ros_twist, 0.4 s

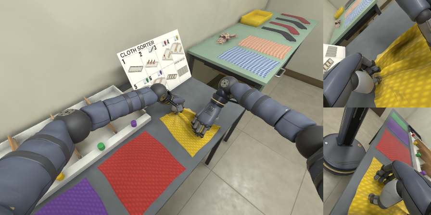R 513 -192 28, -2 1 -100, -68 73 2, 37, tips 15 21 124, 21 73 125, 4 73 125, -13 74 122, -28 76 109. L 639 -75 10, 1 -1 -100, -68 73 -2, 0, tips 16 -47 121, 23 -58 125, 4 -55 124, -13 -52 122, -28 -54 109. Base. Head 0 47. Camera 130 0 596, 68 0 -73, 0 -100 0

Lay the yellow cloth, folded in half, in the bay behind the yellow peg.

right_twist: {linear: {x: 0.005, y: -0.002, z: -0.025}, angular: {x: 0.00, y: 0.00, z: -0.07}}
right_gripper: {position: 0.037}
right_thumb: {thumb_x: 0.000, thumb_y: 0.000, thumb_z: 0.000}
right_index: {index_x: 0.000, index_y: 0.000, index_z: 0.000}
right_middle: {middle_x: 0.000, middle_y: 0.000, middle_z: 0.000}
right_ring: {ring_x: 0.000, ring_y: 0.000, ring_z: 0.000}
right_little: {little_x: 0.000, little_y: 0.000, little_z: 0.000}
left_twist: {linear: {x: 0.000, y: 0.000, z: 0.000}, angular: {x: 0.00, y: 0.00, z: 0.00}}
left_gripper: {position: 0.000}
left_thumb: {thumb_x: 0.001, thumb_y: -0.002, thumb_z: -0.001}
left_index: {index_x: 0.000, index_y: 0.003, index_z: -0.002}
left_middle: {middle_x: 0.001, middle_y: 0.003, middle_z: -0.001}
left_ring: {ring_x: 0.000, ring_y: 0.003, ring_z: 0.000}
left_little: {little_x: 0.000, little_y: 0.003, little_z: 0.000}
cmd_vel: {linear: {x: 0.000, y: 0.000}, angular: {z: 0.000}}
head: {pan: 0.00, tilt: 0.00}
